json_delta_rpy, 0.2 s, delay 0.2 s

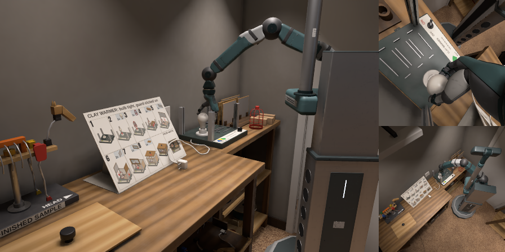R 203 594 116, 26 54 -80, -35 -72 -60, 56, tips 15 8 125, 21 79 125, 4 79 125. Base. Camera -1246 591 471, 96 5 -27, 6 -100 0

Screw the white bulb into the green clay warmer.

{"arm": {"position": {"x": -1.6, "y": 0.8, "z": -0.3}, "rotation": {"roll": 0.0, "pitch": 0.0, "yaw": -13.6}, "grip": 0.42, "middle": {"middle_x": -0.2, "middle_y": -1.0, "middle_z": 0.0}}}
